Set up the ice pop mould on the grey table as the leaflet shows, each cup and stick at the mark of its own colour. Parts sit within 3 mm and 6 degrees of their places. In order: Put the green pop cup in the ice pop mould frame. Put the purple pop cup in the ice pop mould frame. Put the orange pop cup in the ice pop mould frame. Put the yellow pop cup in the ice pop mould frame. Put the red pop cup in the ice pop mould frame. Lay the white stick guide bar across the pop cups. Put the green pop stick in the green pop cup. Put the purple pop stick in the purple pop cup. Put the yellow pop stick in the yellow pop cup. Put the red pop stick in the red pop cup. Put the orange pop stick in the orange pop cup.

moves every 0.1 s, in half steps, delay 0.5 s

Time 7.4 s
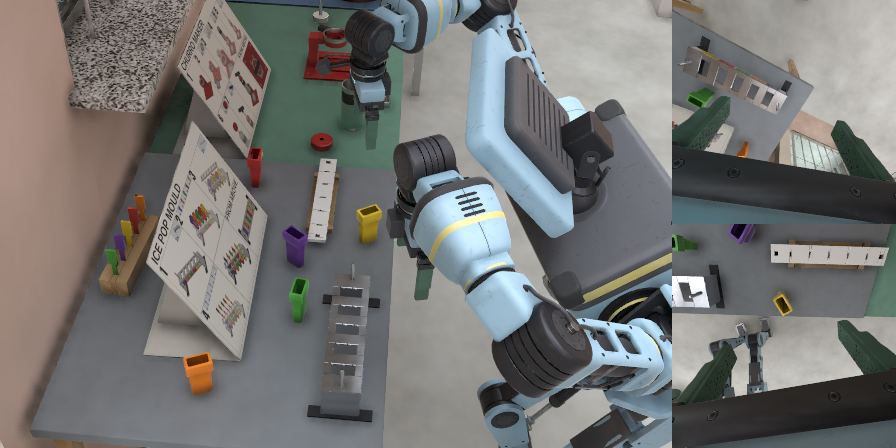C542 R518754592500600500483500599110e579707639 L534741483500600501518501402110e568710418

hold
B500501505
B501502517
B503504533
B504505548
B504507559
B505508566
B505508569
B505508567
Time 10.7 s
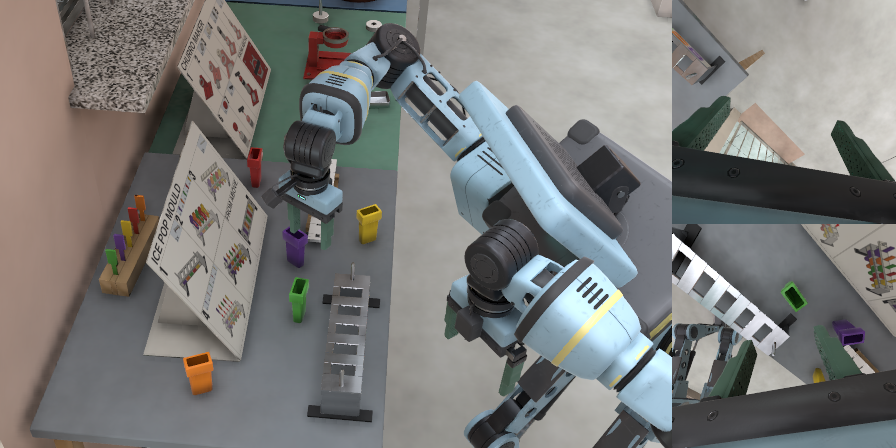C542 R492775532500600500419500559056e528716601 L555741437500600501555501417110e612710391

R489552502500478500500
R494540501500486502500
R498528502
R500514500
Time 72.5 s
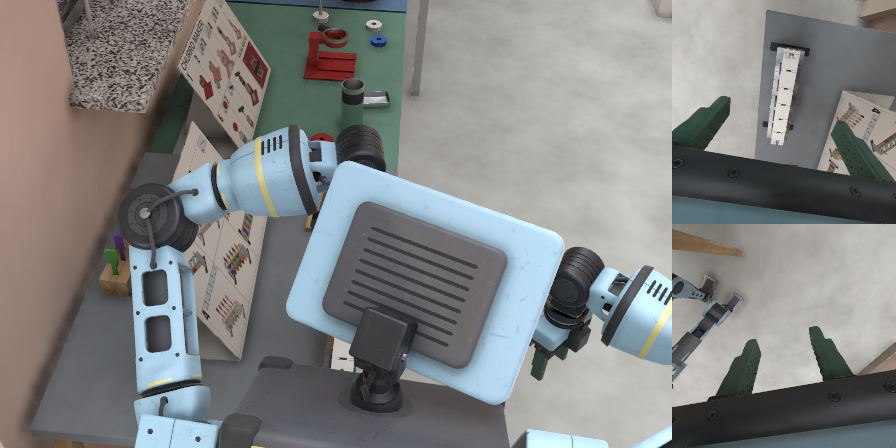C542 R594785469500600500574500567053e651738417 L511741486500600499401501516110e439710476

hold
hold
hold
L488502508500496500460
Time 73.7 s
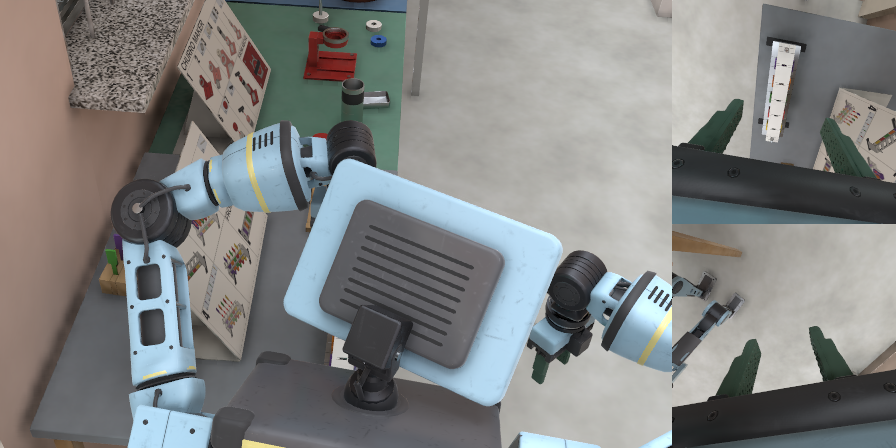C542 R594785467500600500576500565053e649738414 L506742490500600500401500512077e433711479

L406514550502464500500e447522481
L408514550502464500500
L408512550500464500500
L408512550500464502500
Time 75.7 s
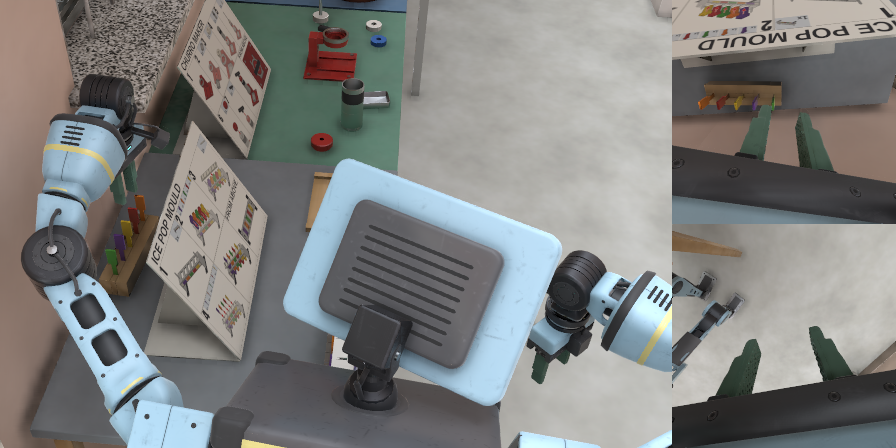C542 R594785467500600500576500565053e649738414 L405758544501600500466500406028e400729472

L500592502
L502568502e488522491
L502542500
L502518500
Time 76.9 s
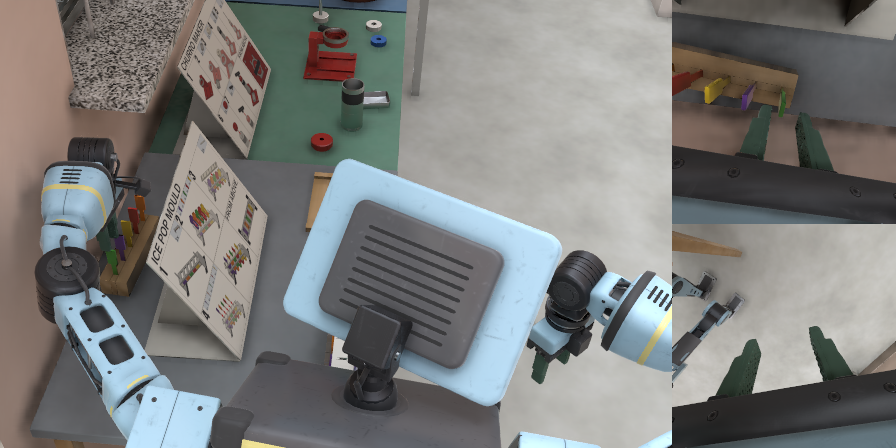C542 R594785467500600500576500565053e649738414 L391796551500600500483500401028e399745475

L500538500
L500530500
L500516500
hold
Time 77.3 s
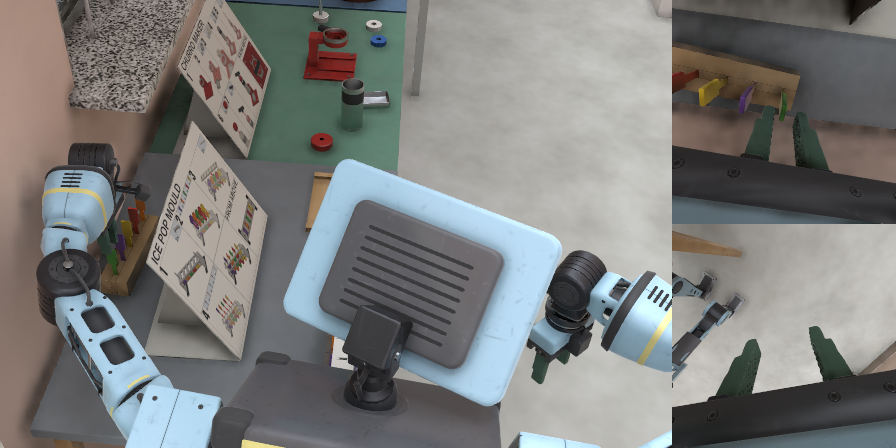C542 R594785467500600500576500565053e649738414 L391800552500600500484500401022e399746475

hold
L500500500502500500478
hold
hold
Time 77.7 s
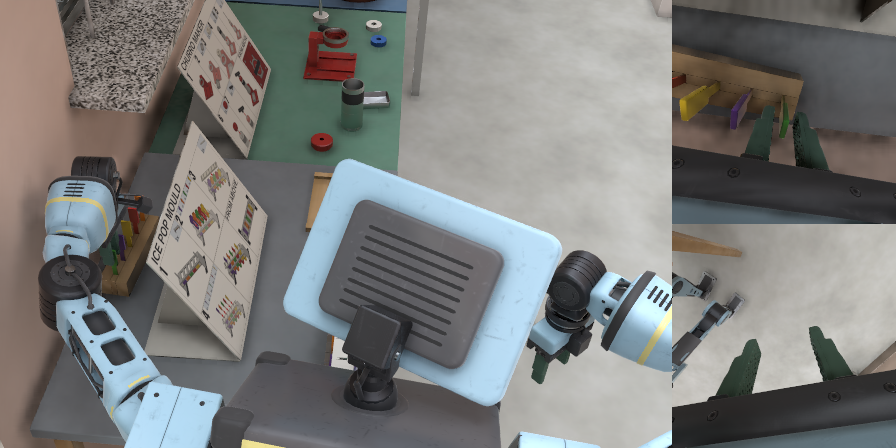C542 R594785467500600500576500565053e649738414 L390808552500600500484500401022e398750475

hold
hold
hold
L500480500
L500456500
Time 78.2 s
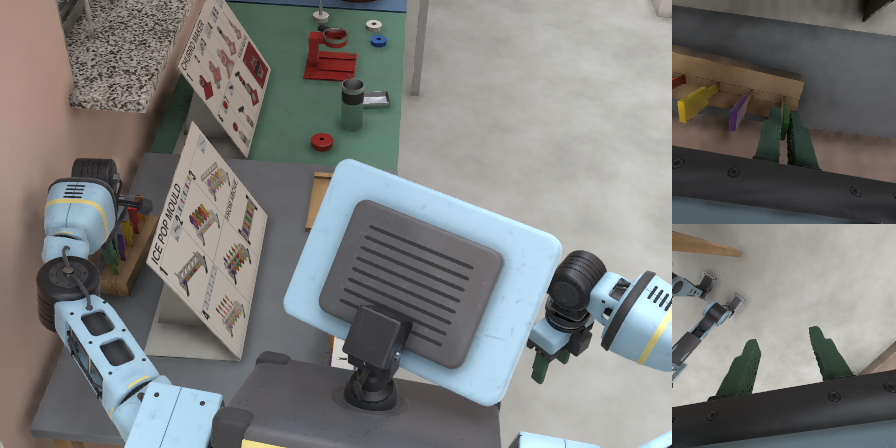C542 R594785467500600500576500565053e649738414 L390808552500600501484501401006e398750475

L500436500
L502426500
L507418497
L515414495
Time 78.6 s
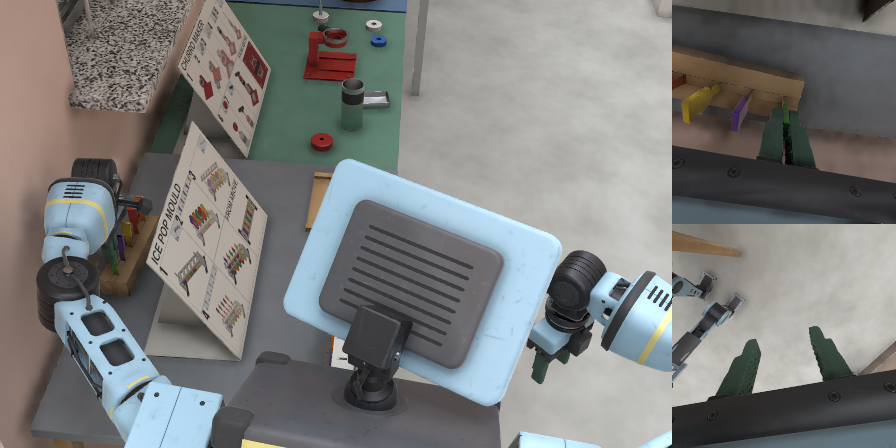C542 R594785467500600500576500565053e649738414 L390808552500600501484501401005e398750475

L522414490
L529414488500498500500
L533416487
L537418487
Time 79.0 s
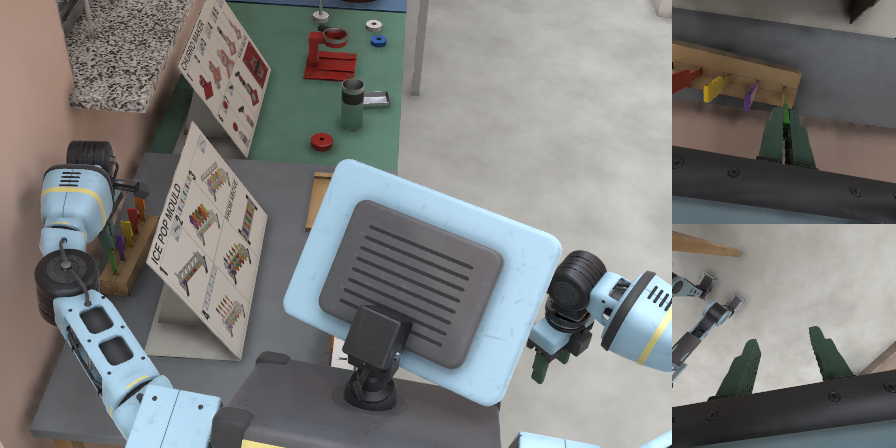C542 R594785467500600500576500565053e649738414 L390798552500600501484501401005e399745475

L540420486498498502500e519456496
L540420484
L543420482500498500500
L546424483
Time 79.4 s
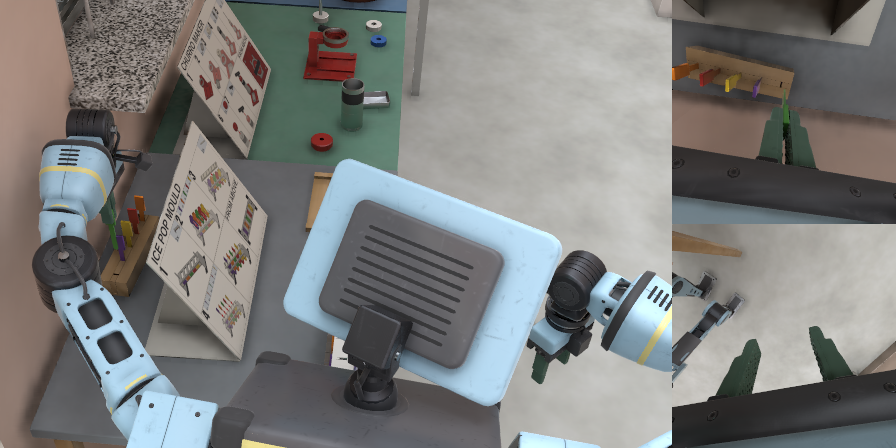C542 R594785467500600500576500565053e649738414 L395777550500600501484501401005e400737474

L551426482
L553430481
L562440478e522464492
L569454476500498500500e515462487
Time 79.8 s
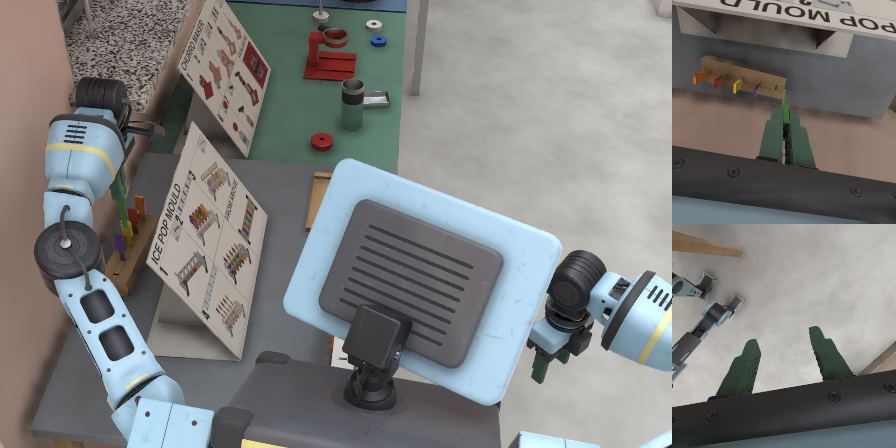C542 R594785467500600500576500565053e649738414 L403759547499600500485500401005e404728474

L576478471e503476486
L582500470
L584518471
L584524471
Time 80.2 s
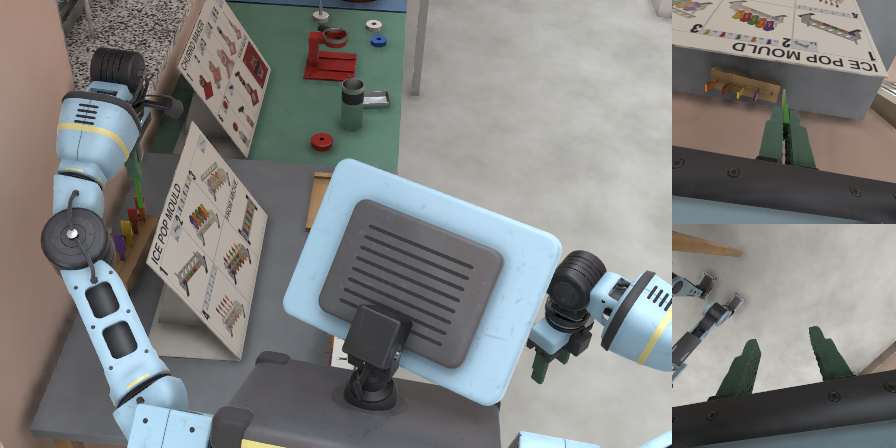C542 R594785467500600500576500565053e649738414 L414743543500600500486500401005e408721473

L581530472
L581534472498498498500
L580538472e505502505
L577540473e509500506
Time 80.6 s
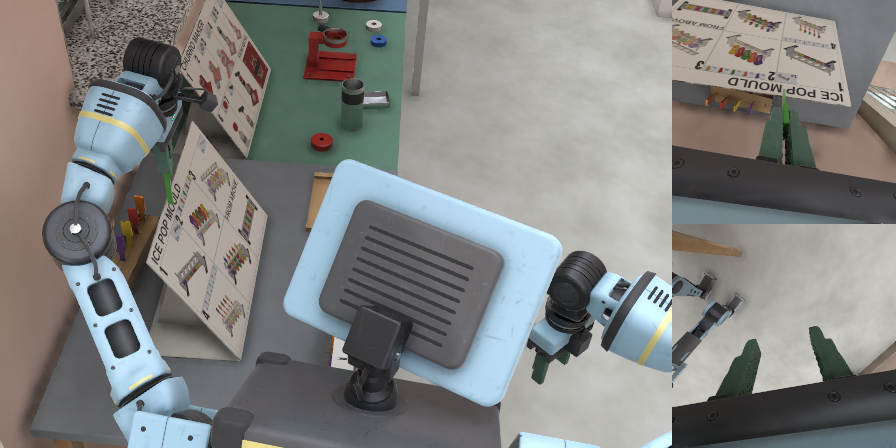C542 R594785467500600500576500565053e649738414 L430737537499600501487500401005e409716471

L577540473e512502509
L579540474
L577542473500498498500
L577544473
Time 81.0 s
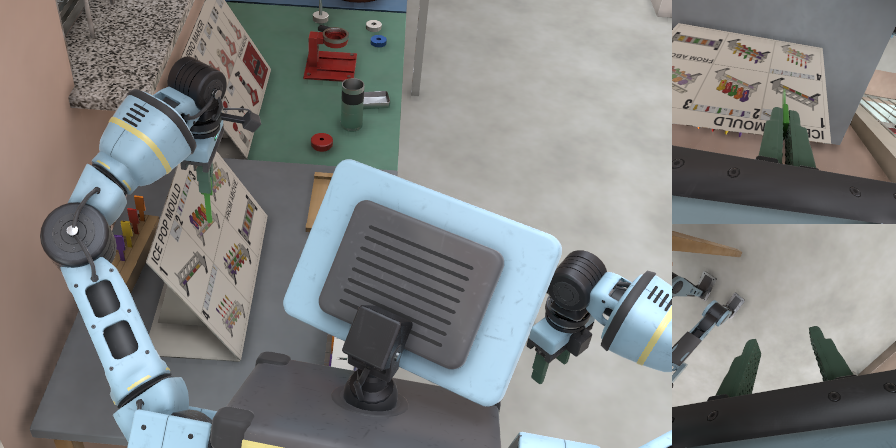C542 R594785467500600500576500565053e649738414 L449743531499600500487500401005e409717472

L575544473
L575544475e535500518
L575544475500498500500e539498516
L575546475e545502520
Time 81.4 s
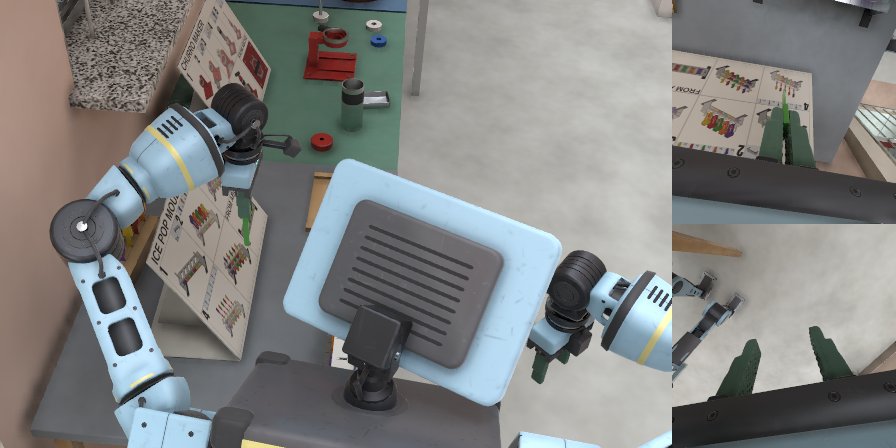C542 R594785467500600500576500565053e649738414 L465751525499600500488500401005e412717474

L575546475e545506520
L575546475e547510520
L573548474500498498500e549510519
L568544478e550508517
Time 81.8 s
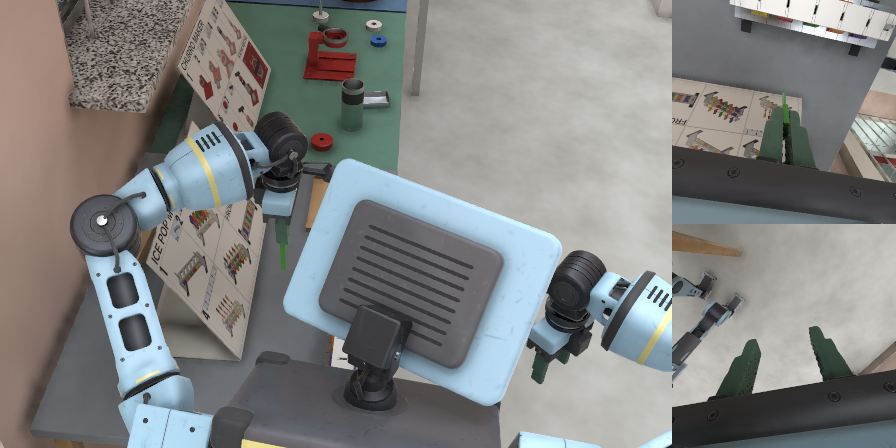C542 R594785467500600500576500565053e649738414 L482761519500600500489500401005e419718478

L553532483e539504510
L535518489
L517512495
L506506499
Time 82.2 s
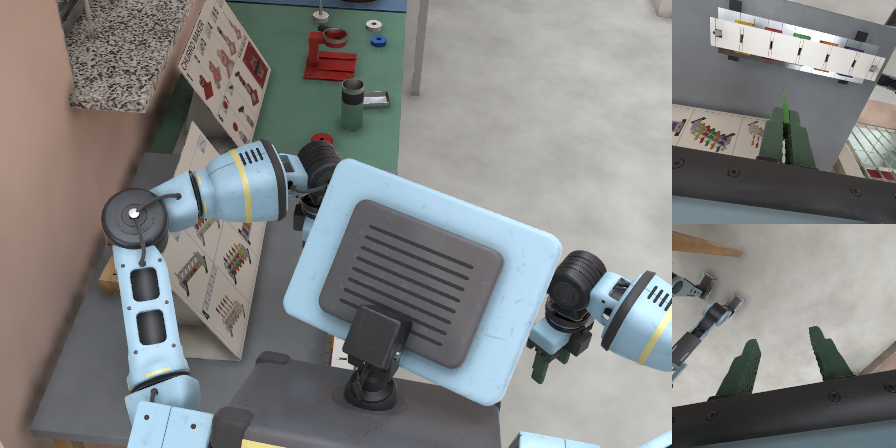C542 R594785467500600500576500565053e649738414 L498771514499600500490500401005e429719482

L500504500
hold
hold
hold
